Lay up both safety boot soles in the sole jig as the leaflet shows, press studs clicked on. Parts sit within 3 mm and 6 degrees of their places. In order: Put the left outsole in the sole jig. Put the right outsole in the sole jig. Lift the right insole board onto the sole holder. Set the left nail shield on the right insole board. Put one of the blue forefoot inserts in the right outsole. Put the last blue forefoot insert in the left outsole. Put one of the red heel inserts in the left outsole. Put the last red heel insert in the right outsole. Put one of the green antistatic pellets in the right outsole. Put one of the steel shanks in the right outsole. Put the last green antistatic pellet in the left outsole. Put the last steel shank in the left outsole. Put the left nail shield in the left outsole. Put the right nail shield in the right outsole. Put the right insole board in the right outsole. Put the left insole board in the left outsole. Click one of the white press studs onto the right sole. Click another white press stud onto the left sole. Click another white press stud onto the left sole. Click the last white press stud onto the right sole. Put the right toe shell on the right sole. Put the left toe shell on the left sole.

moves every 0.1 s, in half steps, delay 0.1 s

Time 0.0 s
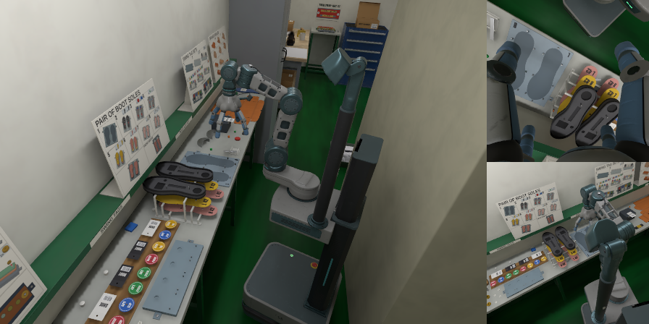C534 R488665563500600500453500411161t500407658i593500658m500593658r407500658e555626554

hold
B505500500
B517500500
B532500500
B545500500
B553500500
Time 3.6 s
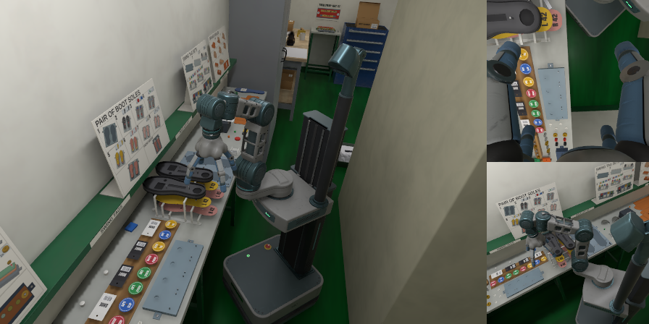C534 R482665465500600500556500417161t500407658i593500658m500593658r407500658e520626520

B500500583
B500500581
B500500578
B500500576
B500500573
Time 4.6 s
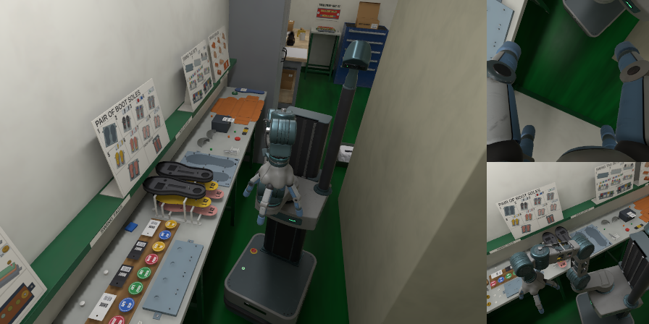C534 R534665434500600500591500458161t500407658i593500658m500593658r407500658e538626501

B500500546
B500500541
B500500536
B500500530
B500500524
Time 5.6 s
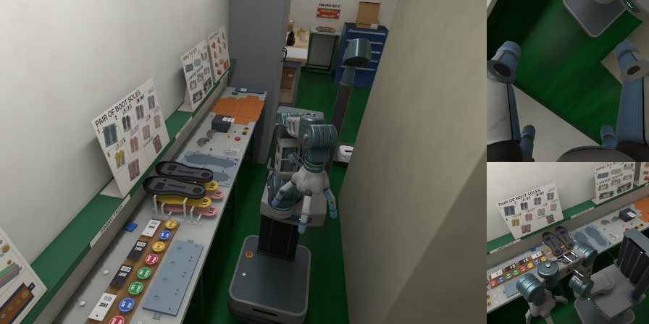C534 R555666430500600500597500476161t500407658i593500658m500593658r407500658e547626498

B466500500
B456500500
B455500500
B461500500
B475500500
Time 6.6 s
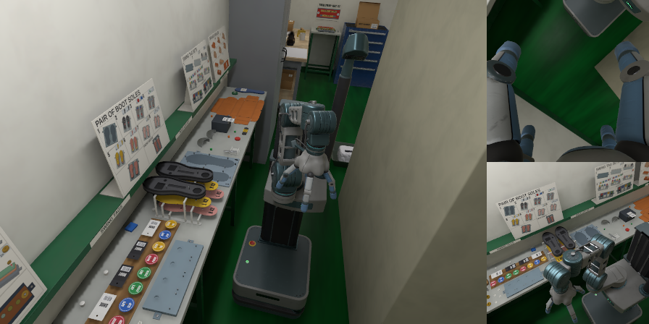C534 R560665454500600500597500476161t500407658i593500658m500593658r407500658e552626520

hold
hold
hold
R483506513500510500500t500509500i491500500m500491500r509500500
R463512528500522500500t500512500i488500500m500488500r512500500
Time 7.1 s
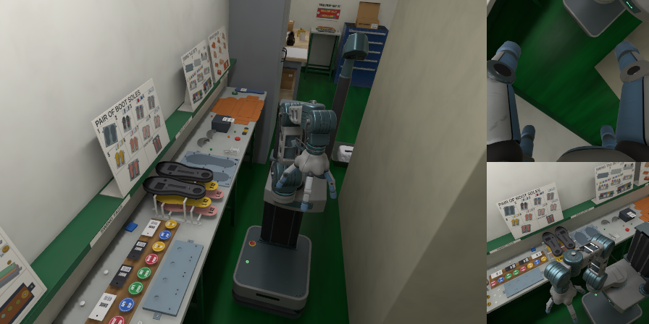C534 R559666454500600500597500474161t500409658i591500658m500591658r409500658e552627521

R434520549500538500500t500511500i489500500m500489500r511500500
R413526565500552500500t500502500i499500500m500499500r501500500
R402530573500558500500t500509501i486500502m500486502r514500502
R400530575500560500500t500504500i496500500m500496500r504500500
R400530573502560500500t500503499i498500499m500498499r502500499
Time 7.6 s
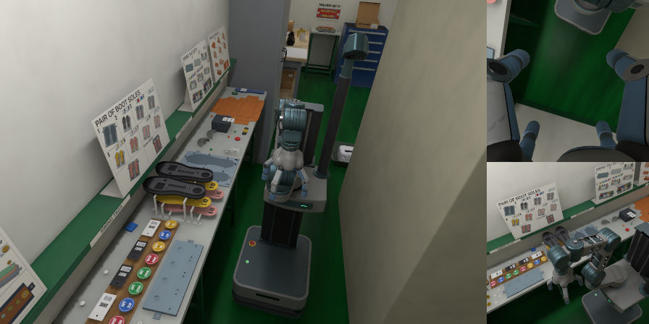C534 R538673470500600499576499435133t500424658i575500659m500575659r425500659e550630538

R400530573502560502500t500504500i495500500m500495500r505500500
R400532575502560502500t500518501i473500501m500473501r527500501
R400532575500562502500t500498500i501500499m500501499r499500499
R400530575502562502500t500493499
R398530575502560502500
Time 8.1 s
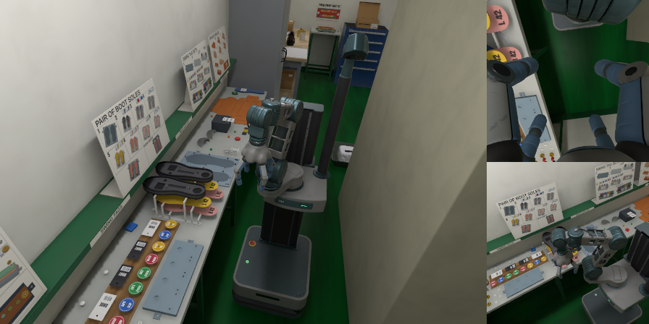C534 R512681490500600500531499405126t500426658i571500659m500571659r429500659e554633546

R400530575502560500500
R400530575500560500500
R398530575500560502500
R398532575500560502500
R396534575500562502500
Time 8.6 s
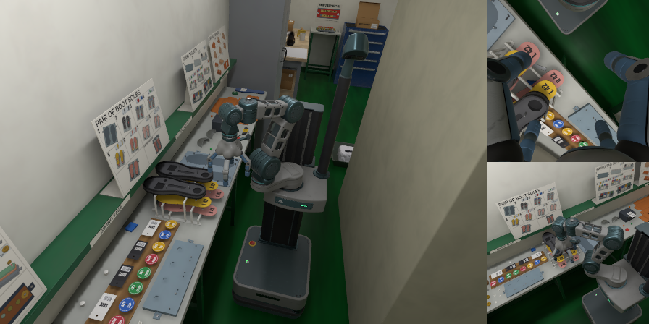C534 R486689510501600500478500403136t500423658i577500657m500577657r423500657e550630542

R396534573500560502500
R398532573500560502500
R400532573500560502500
R405528569500556502500
R415526562500550502500
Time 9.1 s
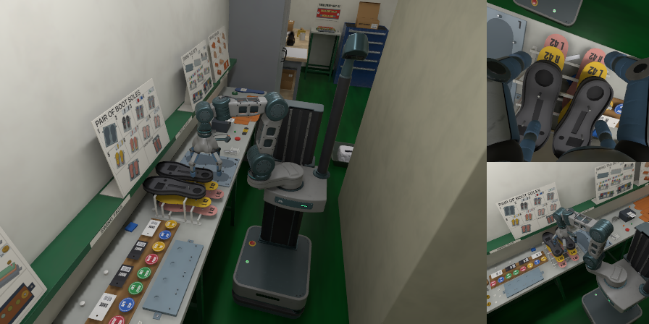C534 R461697529501600500431501428136t500423658i577500657m500577657r423500657e532626538

R436518545502536502500
R459512528502522504500
R481506511500510504500
R494502502500504502500
hold
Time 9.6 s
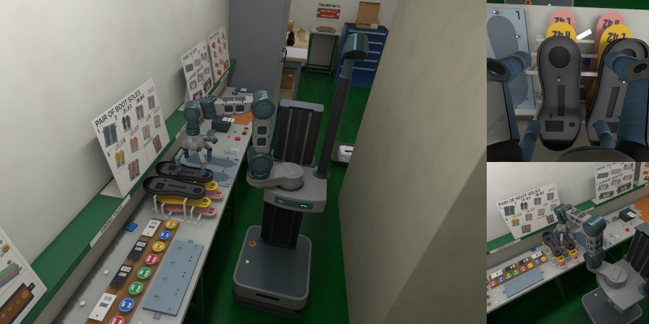C534 R452700536500600500418500442136t500423658i577500657m500577657r423500657e523626539

hold
hold
R500514508500502500500
R501534516500504500500
R501554518500504500500
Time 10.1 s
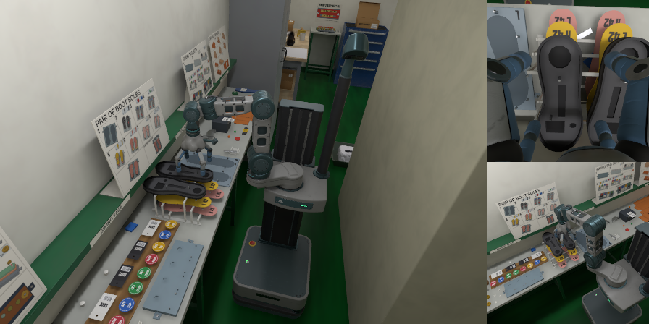C534 R452703537500600500418500443136t500423658i577500657m500577657r423500657e523626539

R501564516500504500500
R501556510
R502538504
R502518500
hold
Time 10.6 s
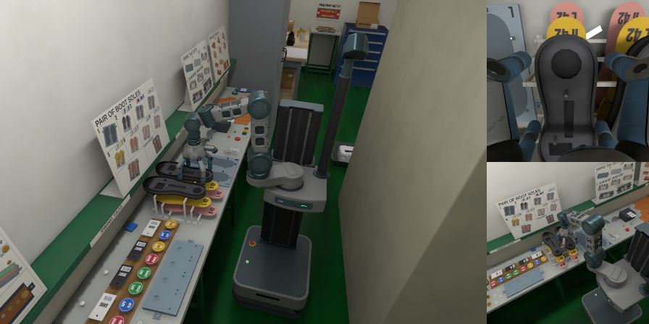C534 R452715539500600500417500445136t500423658i577500657m500577657r423500657e520626540

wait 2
Rt500512500i488500500m500488500r512500500
hold
Rt500511500i488500500m500488500r512500500
Rt500498500i488500500m500501500r512500500
Ri488500500r512500500
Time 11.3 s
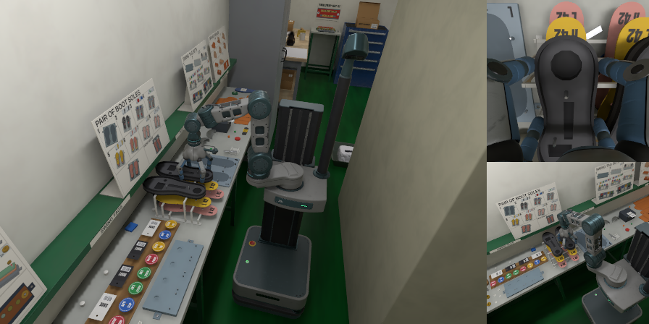C534 R452715539500600500417500445121t500430658i564500657m500570657r436500657e520626540

Rt500503500i497500500m500495500r503500500
Rt500510500i490500500m500486501r510500500
Rt500515500i482500499m500479500r518500499
Rt500514499i479500498m500478499r521500498
Rt500513500
Rm500481499
hold
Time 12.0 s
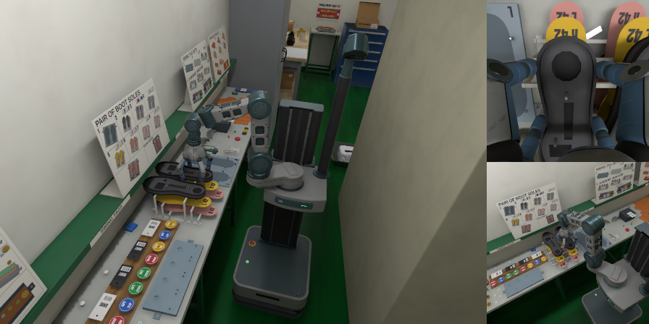C534 R452715539500600500417500445107t500437658i559500657m500563658r442500657e520626540

hold
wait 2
R500484502
R502470504
R507466518
R516474535
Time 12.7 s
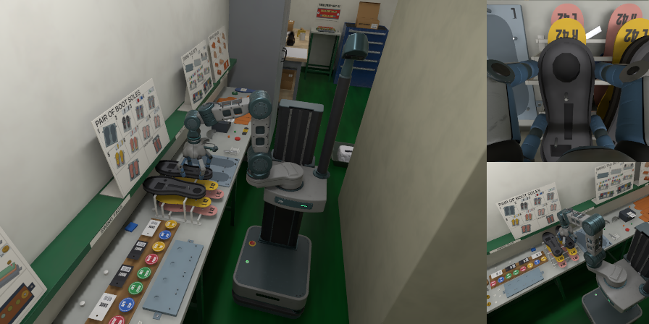C534 R453711541501600500417500445105t500438658i558500657m500561658r443500657e522626540

R527484563
R540494584
R545500596
R543506596
R539524588
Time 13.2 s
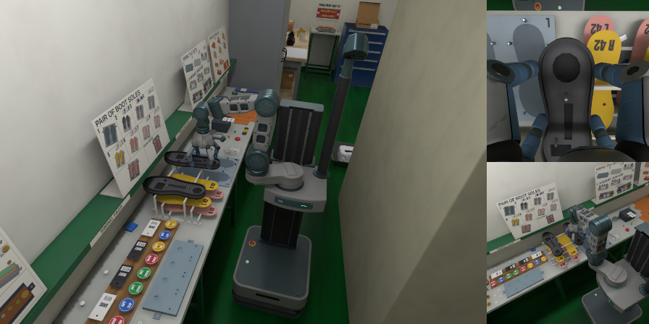C534 R462710561500600499417500445104t500438658i557500657m500561658r443500657e530626546

R536544576
R529566563
R525580551
R518584539i485499499m501487499r514499499
R513576527i485499499r514499499
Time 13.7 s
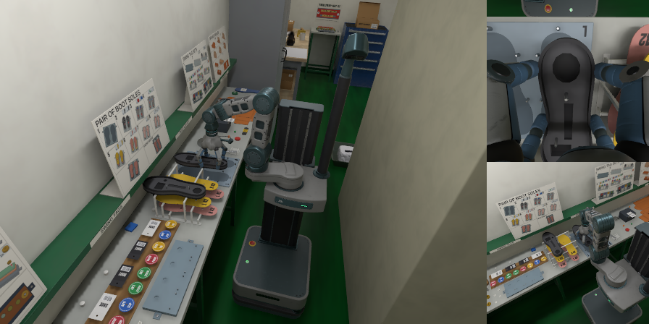C534 R469727577501600499417500445104t500438658i557500657m500561658r443500657e526626552

R507556514i485499499r514499499
R502536506i485499498m501487499r514499498
R500518500i485498498m501487499r514498498
Ri485498498m501487499r514498498
Ri486498498m501488499r513498498
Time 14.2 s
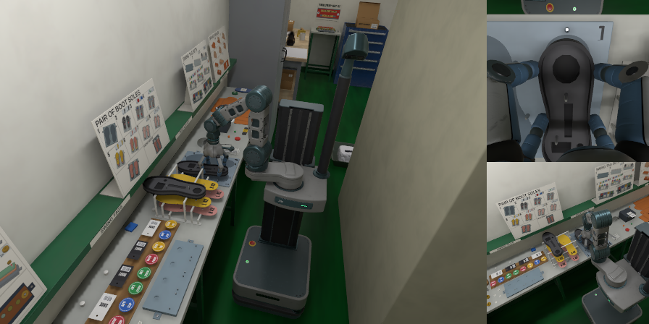C534 R470737579501600500417500445102t500439658i556500657m500559658r444500657e521626555

Ri487498498m501489499r513498498
R498498500i487498498m501490499r512498498
Ri487498498m501490499r512498499
R498504500i487498499m501490499r512498499
R500512498500498502500i487497499m501490499r512497499
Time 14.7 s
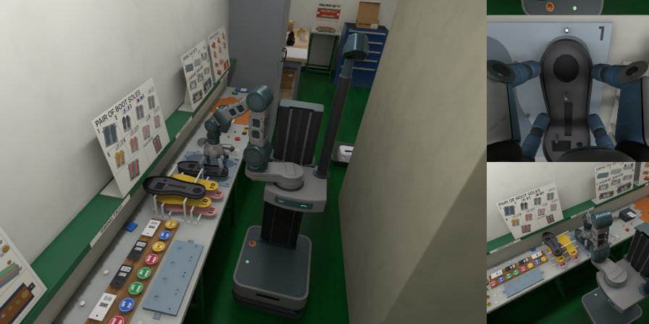C534 R471737579500600500417500445101t500439658i555500657m500558658r445500657e521626555

R502518498500498504500i487497499m501490499r512497499
R502516498500500506500i487497498m501490499r512497499
R500512498i487497498m501490499r512497499
Ri487497498m501490499r512497499
R498502500i487497498m501490499r512497499
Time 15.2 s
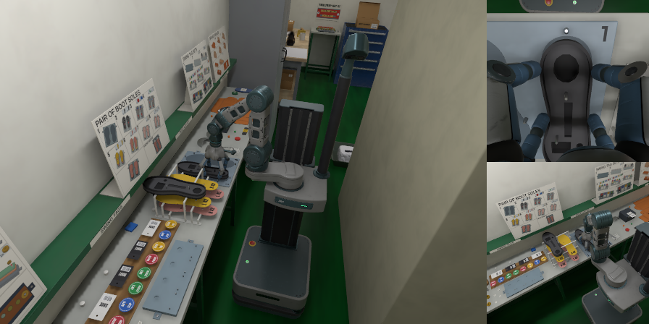C534 R471740579496600500417497445100t500439658i555500658m500558657r445500657e521626555

Ri487496498m501490499r512496499
Ri487496498m501491499r512496499
R498502500i487496498m501491499r512496499
R498506498t500508499i487496498m501491500r511496499
R498510498i487496498m501491500r511496499
R498512498i487496498m501491500r511496499
R498514500i487496498m501491499r511496499
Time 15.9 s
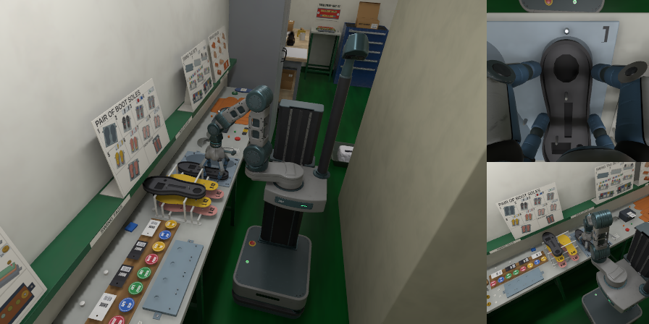C534 R471741579496600501417497445100t500440658i555500658m500558657r445500657e521626556

R498498500500500500500i487496498m501491499r511496499
R498498500500500498500i487496498m501491500r511496499
Ri487496498m501491500r511496499
Ri487496498m501491500r511496499
Ri487496498m501491500r511496499
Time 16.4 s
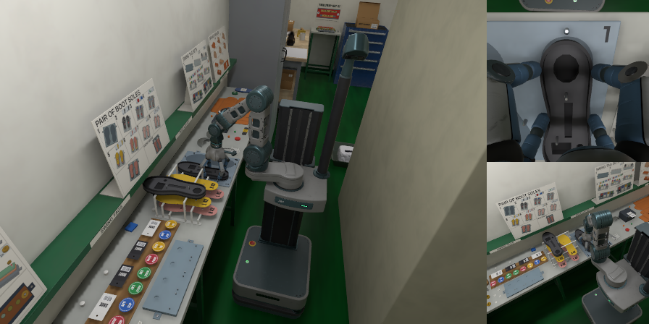C534 R471741579495600501417496445100t500440657i555500658m500559657r445500657e521626555

Ri487496498m501491500r511496499
R498500500498498496500i487496498m501491500r511496499
R498496500496498492500i487496498m501491500r511496499
R498490498495498488500i487495498m501491500r511495499
Ri487495498m501491500r511495499
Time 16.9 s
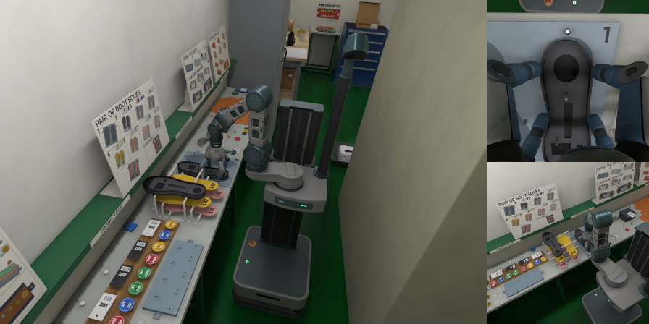C534 R471740579498600499417498444100t500440657i555500658m500559658r445500657e520626556

R500496496i487495498m501492500r511495499
R500500498i487495498m501492499r511495499
R500500498498498496500i487495498m501492499r511495499
Rt500508500i487495498m501492500r511495499
Ri487495498m501492500r511495499
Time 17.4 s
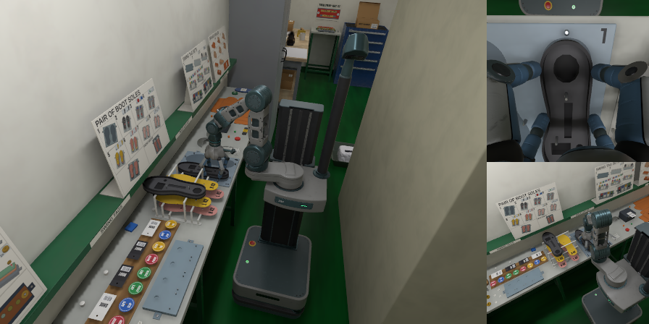C534 R471739579499600499417498445100t500440657i555500658m500559657r445500657e520626556

R500502498i486495498m501492500r511495499
R502504498i486495498m501492499r511495499
Ri486495498m501492500r511495499
Ri487495498m501492500r511495499
Ri487495498m501492500r511495499
R500500500500498500500t500509499i487495498m501492499r511495499
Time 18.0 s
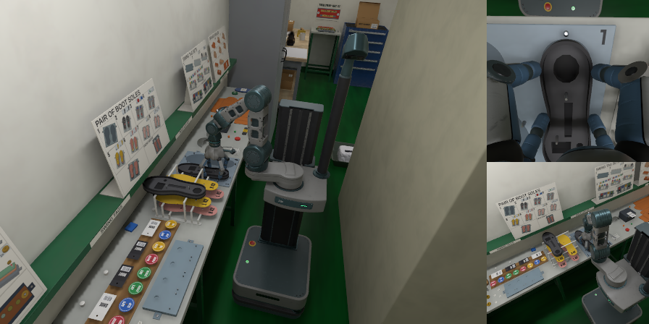C534 R472740578500600498417499444100t500440658i555500658m500559658r445500657e520626556

Ri487495498m501492499r511495499
Ri486495498m501492499r511495499
Ri486495498m501492500r511495499
R502502500i486495498m501492500r511495499
R502508500i486495498m501492500r511495499
R500512500i486495498m501492500r511495499
R500512498i486494498m501492500r511494499
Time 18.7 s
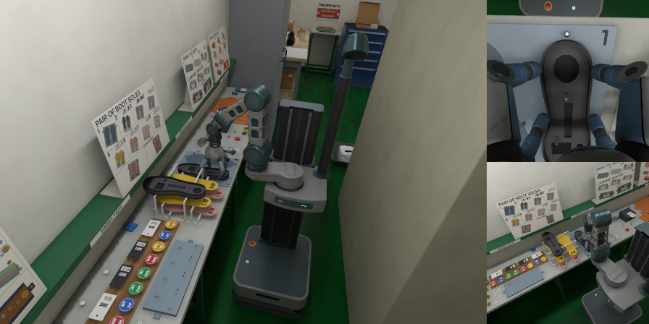C534 R472742578499600498417498444100t500440657i555500658m500559658r445500657e519626557

R500510498i486494498m501493500r511494499
R500498500i486494498m501493500r511494499
Ri486494498m501493500r511494499
Ri486494498m501493500r511494499
Ri486494498m501493500r510494499
Ri486494498m501493499r510494499
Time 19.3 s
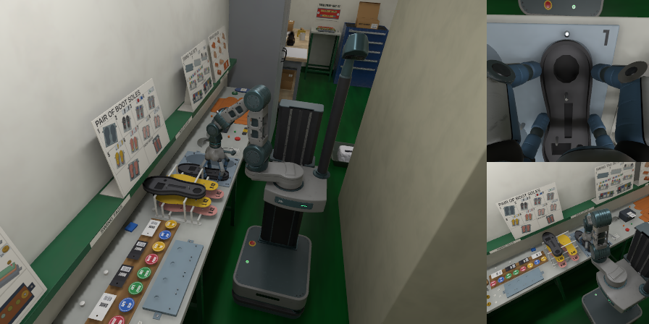C534 R472742578499600499417498444100t500440657i555500658m500559657r445500657e519626557

Ri486494498m501493499r510494499
R500502500t500507500i489497499m501494500r508496500
Rt500503500i496498500m500498500r503498500
Rt500499500i501500500m500501500r499500500
Rt500497500i503500500m500503500r497500500
Rt500495500i505500500m500505500r495500500
Rt500485500i518500499m500516500r481500500
Rt500480499i525500498m500522499r475500499
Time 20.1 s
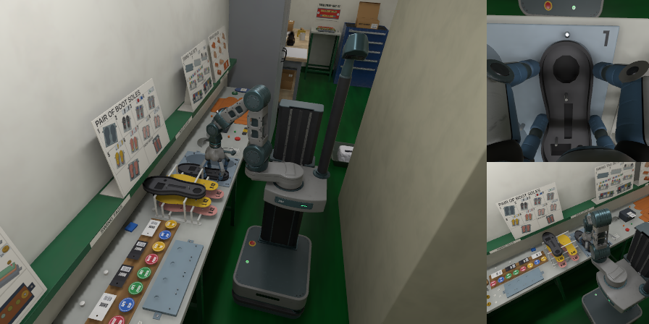C534 R472742578499600498418499443110t500435658i560500658m500563657r440500657e519626557

Rt500488499i518500499m500516499r480500499
Rt500498500i507500500m500505500r493500500
Ri499500500m500498500r501500500
R500498500
R500480498t500501500i498500500
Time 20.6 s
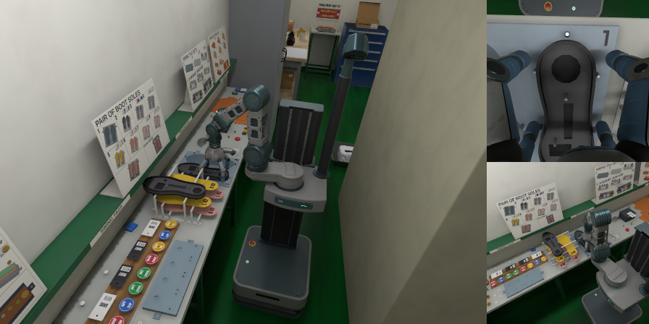C534 R472742578500600498418499443138t500422657i578500657m500578657r421500657e518626557

R498458496
R495430488
R491410476
R484396459
R477394445
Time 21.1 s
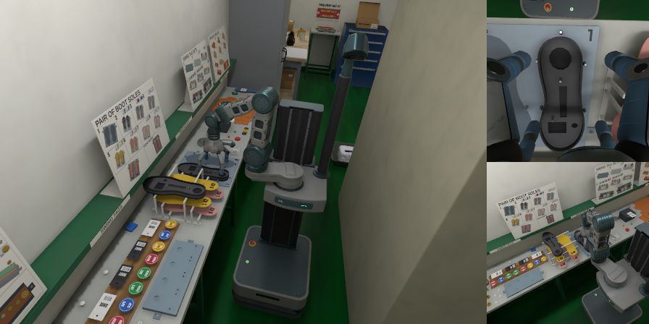C534 R470723574499600499417499444137t500422657i578500657m500578657r422500657e530626550

R473398433500500498500
R470408423
R465428408
R461450394500500498500
R456472384
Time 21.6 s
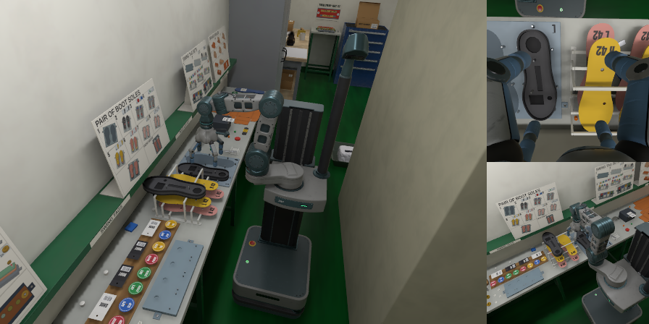C534 R461702553500600499417500444137t500422657i578500657m500578657r422500657e532626542

R454490380
R456498378
R456500380498502500500
R458502386
R461502400500500500500
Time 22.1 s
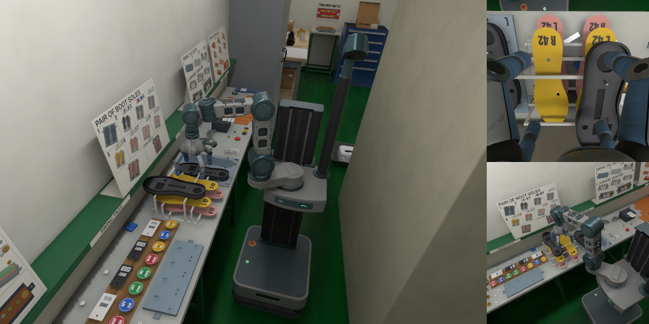C534 R450700522501600500417501445137t500422657i578500657m500578657r422500657e520626534

R472502425
R481502451
R491500476
hold
hold
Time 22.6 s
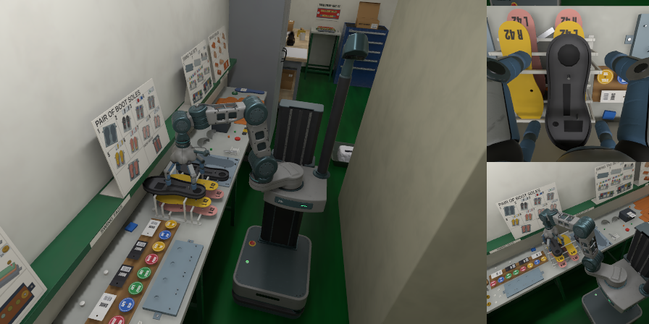C534 R446700511501600500417501445137t500422657i578500657m500578657r422500657e514628529

hold
R502516502
R502536502500502502500
R504556502
R504564502500500502500
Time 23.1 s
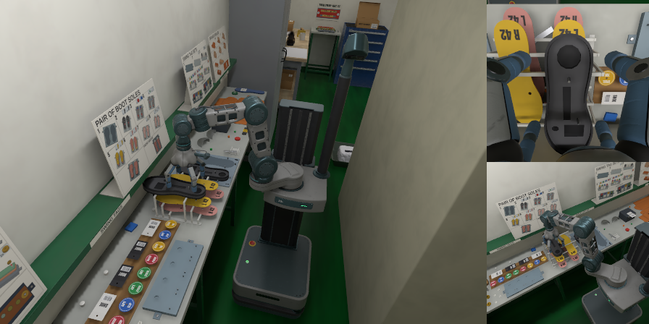C534 R446707511501600500416500445137t500422657i578500657m500578657r422500657e514628528

R502554502
R500534500
R500516500
hold
hold
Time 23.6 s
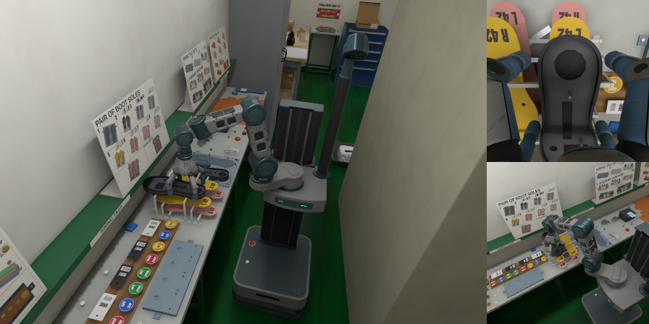C534 R446715511500600500417500445137t500422657i578500657m500578657r422500657e513628528

hold
Rt500512500i487500500m500487500r513500500
hold
Rt500512500i487500500m500487500r513500500
Rt500512500i500500501m500487500r500500501
Rt500512500i501500500m500499500r499500500
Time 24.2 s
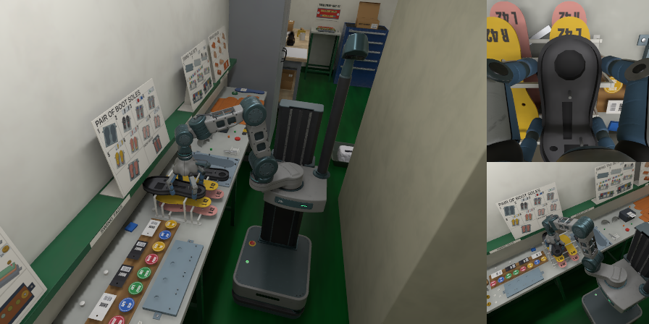C534 R446715511500600500416500445110t500436657i569500657m500565657r431500657e513628528

Rt500501500i494500501m500496501r506500501
Rt500505500i484500500m500488500r514500500
Rt500509499i476500499m500478499r521500499
Rt500512499i476500499m500478498r522500499
hold
Rm501482498
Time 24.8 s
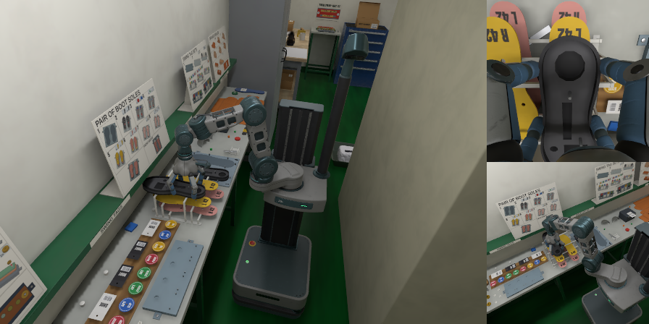C534 R446715511500600500417500445100t500441657i565500658m500560657r436500658e513628528

Rm501483498r518500499
Rm501484499
R500496500
R500484502
R500470506m501486498
R505468520m501487498
R512474537m501487499
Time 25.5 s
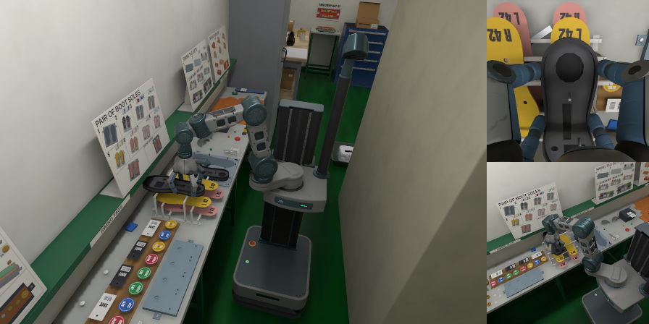C534 R446712512500600500417500445096t500442657i562500658m500557658r438500658e515628529

R522486569m502487499
R529494595m502487499
R536498612m502487498
R536498618m502488498
R536500620i483499498m502488498
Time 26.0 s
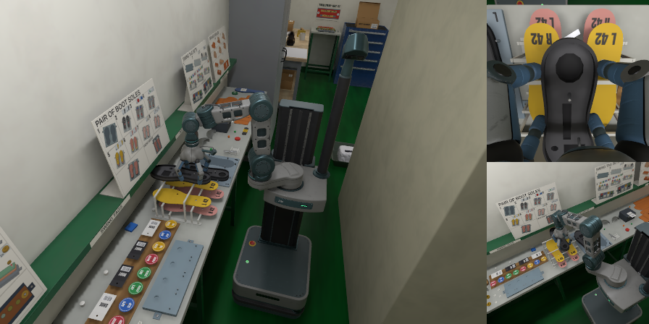C534 R453709534500600499417500445095t500443657i562500658m500556658r438500658e524626538

R536500622m502488499r516499499
R538498622i483499499m502488499r516499499
R538498620i483499499m502488499r516499499
R536500620i483499499m502488499r515499499e516502537
R536504620i483499499m502488499r515499499
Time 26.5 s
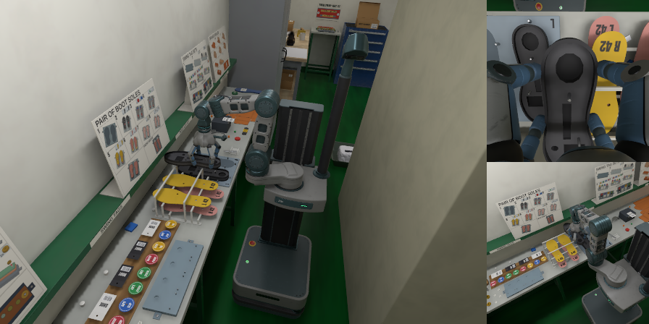C534 R463710565500600499417499445094t500443657i562500658m500556658r439500658e530626547

R536516620i483499499m503488498r515498499
R536530614i483499499m503488498r515498499
R534548608i483498499m503488498r515498499
R531560603i483498499m503488499r515498499
R529566595i483498499m503488499r515498499
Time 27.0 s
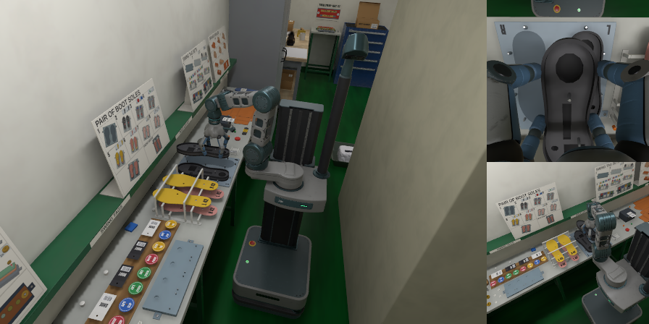C534 R472718595500600499417500445094t500443657i562500658m500556658r439500658e526626559

R524568583i483498499m503488499r515498499
R519560563i483498499m503488498r515498499
R512552541i483498499m503488498r515498499
R505540520i483498499m503488498r515498499
R500532506i483498499m503488499r515498499
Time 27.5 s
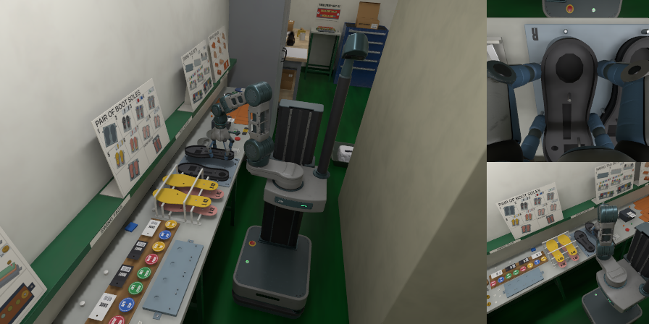C534 R478734612501600499417500445094t500443657i562500658m500556658r439500658e519627572

R500518500i483498499m503488499r515497499
Ri483498499m503489499r515497499
Ri483498498m503488498r514497499
Ri483498498m503488498r514497499
Ri483497498m503489498r514497499
R500502498500500504500i483497499m503489499r514497499
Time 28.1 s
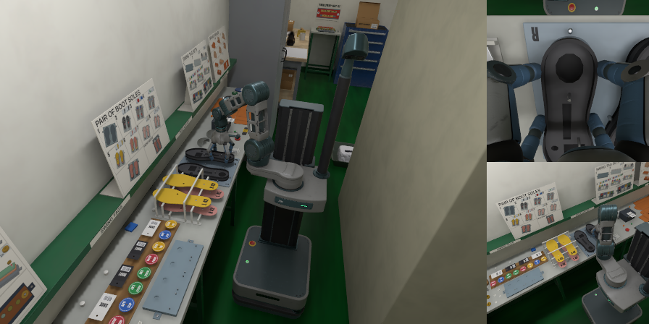C534 R478737612500600500417500445094t500443657i561500658m500556658r439500658e518627573

R502512498i483497499m503489499r514497499
R504518498498500504500i483497499m503489499r514497499
R504518498498500504500t500508500i482497499m503489499r514497499
R502510500i482497498m504489498r514497499
R502504500500500504500i482497498m504489498r514497499
